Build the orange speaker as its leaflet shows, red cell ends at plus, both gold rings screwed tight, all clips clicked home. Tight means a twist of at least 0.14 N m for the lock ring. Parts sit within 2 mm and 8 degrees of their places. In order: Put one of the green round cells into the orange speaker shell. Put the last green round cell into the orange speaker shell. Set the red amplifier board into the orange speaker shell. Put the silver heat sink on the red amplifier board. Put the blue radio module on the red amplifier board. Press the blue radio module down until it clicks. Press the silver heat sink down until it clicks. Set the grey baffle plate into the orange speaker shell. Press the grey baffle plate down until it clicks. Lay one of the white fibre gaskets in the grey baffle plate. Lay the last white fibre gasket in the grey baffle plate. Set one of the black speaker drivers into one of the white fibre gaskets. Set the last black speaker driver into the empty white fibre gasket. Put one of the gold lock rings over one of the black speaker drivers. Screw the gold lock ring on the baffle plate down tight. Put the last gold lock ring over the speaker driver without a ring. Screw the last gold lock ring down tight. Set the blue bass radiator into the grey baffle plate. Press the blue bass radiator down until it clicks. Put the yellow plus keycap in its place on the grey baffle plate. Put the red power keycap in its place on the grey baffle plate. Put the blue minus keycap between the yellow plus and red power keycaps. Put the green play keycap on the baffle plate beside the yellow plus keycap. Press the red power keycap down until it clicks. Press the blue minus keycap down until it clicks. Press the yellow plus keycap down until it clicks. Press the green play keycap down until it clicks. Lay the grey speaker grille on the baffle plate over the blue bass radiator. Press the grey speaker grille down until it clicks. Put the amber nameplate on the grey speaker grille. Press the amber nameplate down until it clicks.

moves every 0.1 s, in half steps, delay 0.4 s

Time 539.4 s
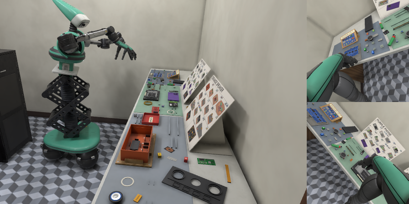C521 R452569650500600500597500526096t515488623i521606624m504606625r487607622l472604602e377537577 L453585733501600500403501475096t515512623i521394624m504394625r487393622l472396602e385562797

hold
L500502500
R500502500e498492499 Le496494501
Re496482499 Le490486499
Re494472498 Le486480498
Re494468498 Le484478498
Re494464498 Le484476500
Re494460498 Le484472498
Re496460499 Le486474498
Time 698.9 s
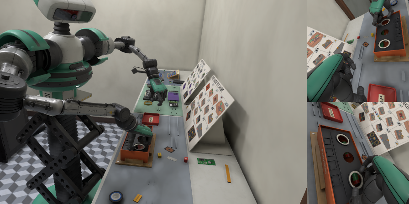C521 R499621432501600501576499565028t516517607i516576607m506545565r490541558l478541552e420544364 L514603504500600500449500586030t516484607i516422608m507457574r490460566l478461560e465538599

R502442501t500499500m500499505r500500504
R500442500m500499507r500499503l500498505
R500460500m500500506r500500502
Rm500500504r500500502l501499504
R500498500m500500503r500500502
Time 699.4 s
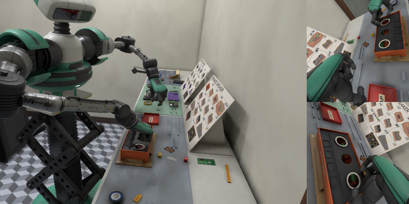C521 R499616432501600501576499565030t516517607i516578607m506544565r490541558l478541553e419541364 L514603504500600500449500586030t516484607i516422608m507457574r490460566l478461560e465538599

Rr500500502
R497500495r500500502l500500501 L500500508500498500500
R482494474500508500500r500500502l500500501 L496504545500490500500
R464488449500518500500r500500502 L494506583500480500500
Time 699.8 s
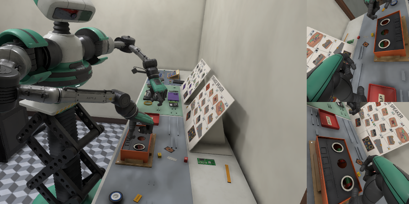C521 R499608432501600501576499565030t516516607i516578607m506544572r490541562l478539557e418539363 L514603504500600500449500586030t516484607i516422608m507457574r490460566l478461560e465538599

R451480431500526500500 L490508611500472500500e397496542
R444480425500528500500e402488479 L488508621500470500500e388498538
R448482426499528502500e408490487 L489512623500470500500e389498526
R456482434499524502500 L492510622500470500500e392496514
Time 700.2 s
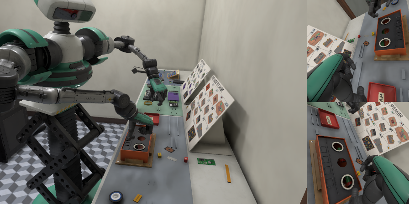C521 R498608430500600501577499564030t516516607i516578607m506543574r490540564l479539559e416538362 L514603507500600500447500585030t516484607i516422608m507457574r490460566l478461560e462538601

R463490444499520502500 L491514624502470501500
R472490457499516502500 L494510623502470501500
R484492475 L494510623502470501500e422492495
L491510624502470501500e432494492
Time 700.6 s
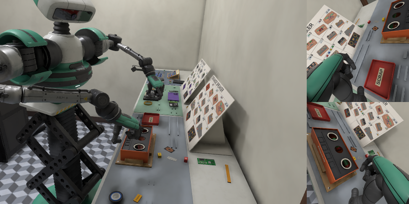C521 R487604415501600501588499547030t516516607i516578607m506543574r490540566l479539559e396537358 L513605531501600500430501572030t516484607i516422608m507457574r490460566l478461560e439537609

R500500500500500500500 L491510624500470500500e439500489
L491512624500470500500
L494512623500470500500
L492510622502470501500e471502492
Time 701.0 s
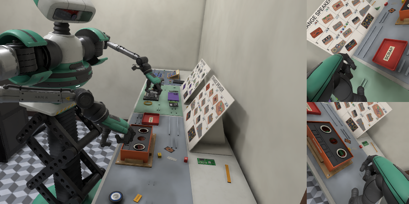C521 R481602406500600501593499537030t516516607i516578607m506543574r490540566l479539559e384537359 L511608558500600500416500555030t516484607i516422608m507457574r490460566l478461560e420535609

L492510622502470501500e477508494
L492510622500470500500e485506496
L491512624500470500500e494508498
L491512624502470501500e500512500
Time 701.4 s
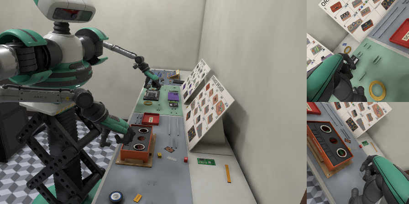C521 R481602406500600501593499537030t516516607i516578607m506543574r490540566l479539559e384537359 L510610584500600500406500535030t516484607i516422608m507457574r490460566l478461560e409535607

L492510622502470501500e508512502
L492510622502468501500e515512504
L492510622502468501500
L492510622500470500500
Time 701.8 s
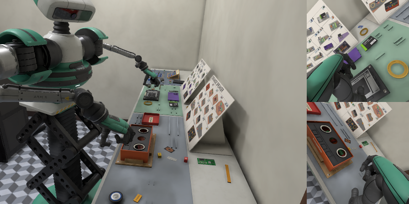C521 R481602406500600501593499537030t516516607i516578607m506543574r490540566l479539559e384537359 L508613610500600500401500514030t516484607i516422608m507457574r490460566l478461560e405536606

L494512623500470500500
L494512621502470499500
L494510614502472499500
L494510606502474501500
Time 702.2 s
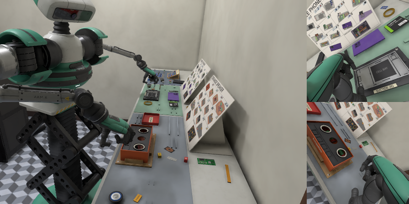C521 R481602406500600501593499537030t516516607i516578607m506543574r490540566l479539559e384537359 L507615636499600500400499491030t516484607i516422608m507457574r490460566l478461560e408539607

L495508588502478501500
L498506568502482501500
L500504539502490501500
hold
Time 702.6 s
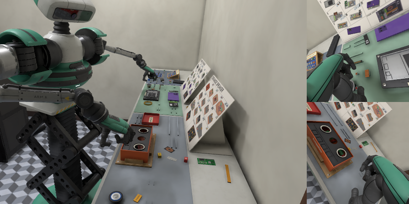C521 R481602406500600501593499537030t516516607i516578607m506543574r490540566l479539559e384537359 L505617661500600500405500470030t516484607i516422608m507457574r490460566l478461560e417544608

hold
hold
L498526499502500501500
L496552501
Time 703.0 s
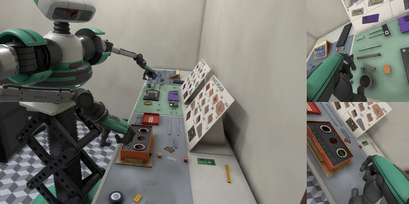C521 R481602406500600501593499537030t516516607i516578607m506543574r490540566l479539559e384537359 L505619676499600500409499458030t516484607i516422608m507457574r490460566l478461560e427547609

L498556499
L500542500
L500522500
L500506500
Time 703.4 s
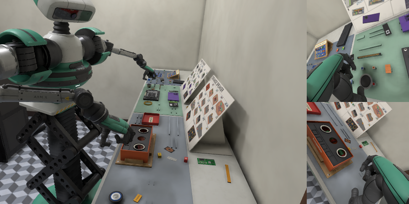C521 R481602406500600501593499537030t516516607i516578607m506543574r490540566l479539559e384537359 L504620676499600501409500458030t516484607i516422608m507457574r490460566l478461560e428547609

hold
hold
Lt500495500i500505500
L500500500
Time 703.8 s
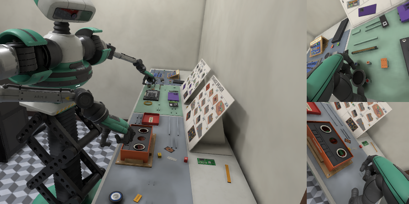C521 R481602406500600501593500537030t516516607i516578607m506543574r490540566l479539559e384537359 L504629676499600501409500458030t516484607i516422608m507457574r490460566l478461560e431552607

Li501505500
Lt501497500i500501500
Lt500499499i500502499l501500499
Lt500497498i500505498m500500498r500499498l501499498
L500496500i501505498m500500497r500500497l501500497
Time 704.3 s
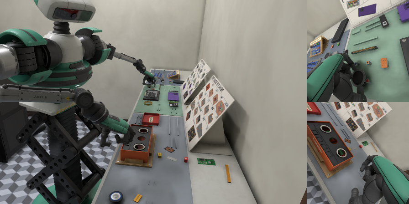C521 R481602406500600501593499537030t516516607i516578607m506543574r490540566l479539559e384537359 L504629676499600501409500458027t516482607i516424608m507457574r490460566l478461560e431552607

L500490500t501496499i501506499m500500497r500500497
L500478500t501495499i501507498m500500497r500500497l500500497
L500464500t500494499m500500497r500500497
L500454500i501507498m500500497r500500497l501499498
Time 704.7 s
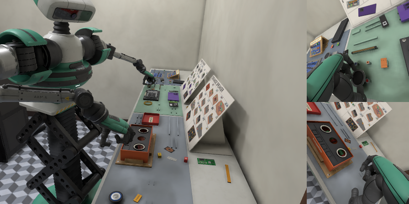C521 R481602406500600501593499537030t516516607i516578607m506543574r490540566l479539559e384537359 L504629676499600501409500458025t516481607i516426608m507457574r490460565l479461559e431552607

L498452499m500500497r500500497l501499498
L500462500
L500480500m500500497r500499497l500500498
hold
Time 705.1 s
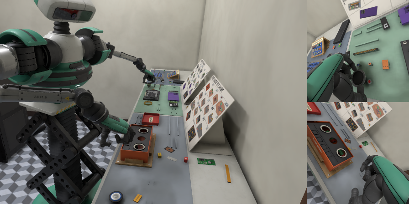C521 R481602406500600501593500537030t516516607i516578607m506543574r490540566l479539559e384537359 L504625676499600501409500458025t517481607i516426608m507456570r490460562l479461556e429550608

Lm500500497l500499498
hold
L502498478500504500500m500499498r500499499l500499499
L505492435502516501500
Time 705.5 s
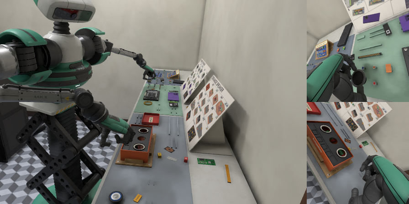C521 R481602406500600501593499537030t516516607i516578607m506543574r490540566l479539559e384537359 L504618676499600501409500458025t516481607i516426608m507456566r490460559l479460553e426546609

L506488400502524501500
L507486382501528498500r499499499l500499499
L507486375498532499500
L509488374498532499500
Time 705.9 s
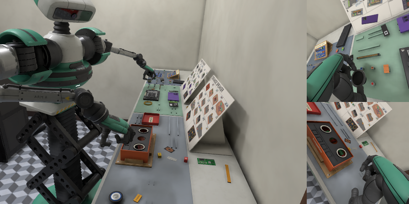C521 R481602406500600501593500537030t516516607i516578607m506543574r490540566l479539559e384537359 L504618673499600501408500460025t516481607i516426608m507456563r490459557l478459552e425546609

L509490374500532500500
L509488374500532500500
L509488374498532501500
L510488372498530501500e485490496
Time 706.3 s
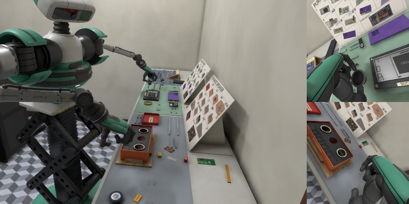C521 R481602406500600501593500537030t516516607i516578607m506543574r490540566l479539559e384537359 L506616648500600502402500481025t516481607i516426608m507455563r490458556l478458551e412540608

L510490372498532501500
L509490374498532499500
L509490374498532499500
L509488374498530499500t500494498i501506498r500499500e515494504
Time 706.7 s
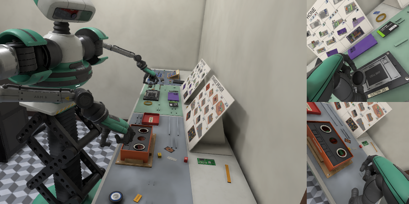C521 R481602406500600501593500537030t516516607i516578607m506543574r490540566l479539559e384537359 L507613622500600502400500503025t516481607i516426608m507455563r490458556l478458551e406536606

L509488374498530501500t500497499i500504499e523500506
L509490374499530502500i500503499m500500502r500500502l501501502e533502509
L509490374500532500500m500500503e543502510
L509488376498532499500r500501503l501501502e551504510
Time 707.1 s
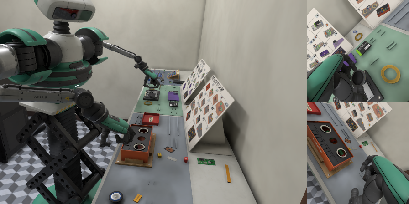C521 R481602406500600501593500537030t516516607i516578607m506543574r490540566l479539559e384537359 L509612599501600502403500523025t516481607i516426608m507455563r490458556l478458551e406533606

L509490376498532501500e561508511
L511488375499530502500e574510510
L509488374500530500500
L509488374498530499500
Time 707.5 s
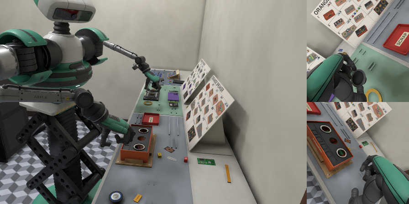C521 R481602406500600501593499537030t516516607i516578607m506543574r490540566l479539559e384537359 L511609569501600502411500546025t516481607i516426608m507455565r490458558l479459552e413533608

L509488376498530499500i501504499m500501501l500500501
L509488376498530499500
L507488375498532499500
L503488374500532500500
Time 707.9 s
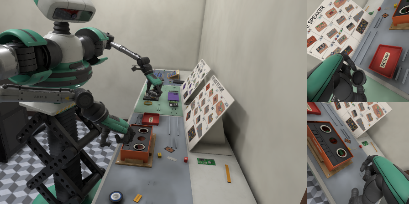C521 R481602406500600501593499537030t516516607i516578607m506543574r490540566l479539559e384537359 L512607542500600501424499565025t516481607i516426608m507455566r490458559l479459553e428535609

L484486384500524500500t500496499
L454486402i500505498m500499499r500500499l501500499
L443488406498498499500m500499498r500499498l500500498
L459492393498490499500t500497499i500503499r500500499l500500499e587504439
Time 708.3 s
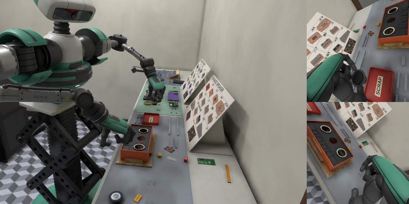C521 R481602406500600501593500537030t516516607i516578607m506543574r490540566l479539559e384537359 L513604516500600501441500581025t516481607i517426608m507456567r490458559l478459554e451537606

L479498380498486499500i500504499m500500499e607504411
L489502375500486500500t500496499i501505499
L489518389500486500500t500495498i501505498r500499499l501500499
L488540414498490499500i501506498m500500499l501499499
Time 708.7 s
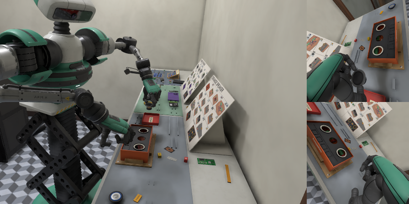C521 R481602406500600501593499537030t516516607i516578607m506543574r490540566l479539559e384537359 L505602494500600500445500584025t516481607i516426608m507455565r490458558l478459553e468539598

L489558447498494499500t500494498r500499498
L495560480i501507497m500500498l500499499
L499544498
L499522502
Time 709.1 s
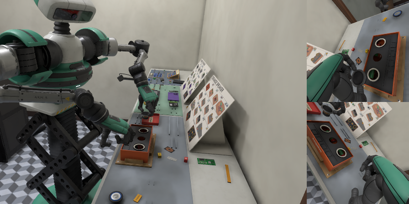C521 R481602406500600501593500537030t516516607i516578607m506543574r490540566l479539559e384537359 L502605470500600501438500578025t516481607i517426608m507455565r490458558l478459552e489541577

Lt500496499i501505499
Lt500498499i500504499m500500501r500500501l500501501
Lm500500502
L500504500500498500500m500500503r500501502l501501502
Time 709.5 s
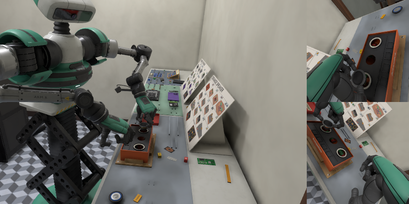C521 R481602406500600501593500537030t516516607i516578607m506543574r490540566l479539559e384537359 L501615465500600500437500577025t516481607i516426608m507455563r490457556l478458551e492548568

L500514500r500501502e502500494
L500518500
L502516501
L499516502
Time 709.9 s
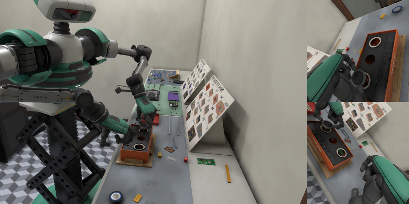C521 R481602406500600501593499537030t516516607i516578607m506543574r490540566l479539559e384537359 L501615465500600500437500577025t516481607i516426608m507456564r490457557l478459552e492548568

L499514502
L500514500
L500512500
L500508500
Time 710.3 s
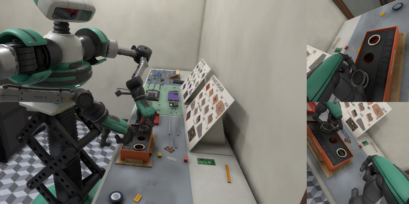C521 R481602406500600501593500537030t516516607i516578607m506543574r490540566l479539559e384537359 L501619465500600500436500577025t516481607i516426608m507456566r490458559l479459553e492549568

Lt500497499m500500501l500500501
Li501504499
Lt500495499i501505499m500500499r500500499l500500499
Li501506499m500500498r500499498
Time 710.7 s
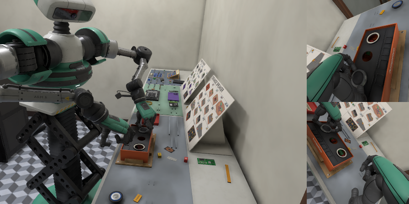C521 R481602406500600501593499537030t516516607i516578607m506543574r490540566l479539559e384537359 L501621465501600500436501577025t516481607i516426607m507455566r490458559l479459553e492550567

Lt500494499m500500497l500499498
L500502500i501507498r500499498
Ll500499499
hold
hold
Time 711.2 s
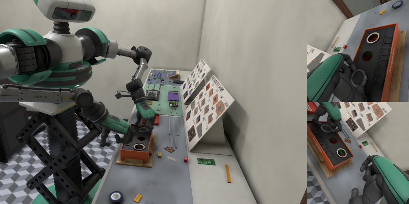C521 R481602406500600501593499537030t516516607i516578607m506543574r490540566l479539559e384537359 L501621465501600500436501577025t517481607i517426607m507455565r490458558l478459552e492550567

hold
L500500500502500501500
L499502502
L499504502
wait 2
L500506500t500497499i501503499
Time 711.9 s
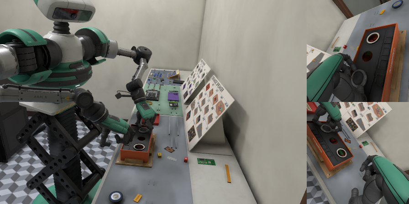C521 R481602406500600501593499537030t516516607i516578607m506543574r490540566l479539559e384537359 L501621465500600500436500577025t516481607i517426607m507456563r490457556l478458551e492550567

Lt500500501i500501500
Lt499501500i500499500
Lt498502500i499498500
Lt498503501i499497500
L499504502t499503502
hold
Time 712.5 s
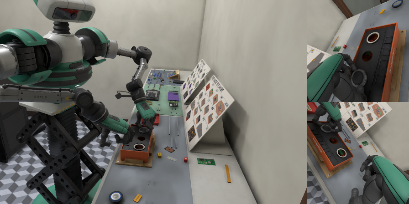C521 R481602406500600501593499537030t516516607i516578607m506543574r490540566l479539559e384537359 L501621465500600500436500577026t517481607i517426607m507456563r490457556l478458551e492550567

Lt500504501i500499500
L499492502
L499472502t499505502
L500448500t500502500m500500502r500501501l500501501
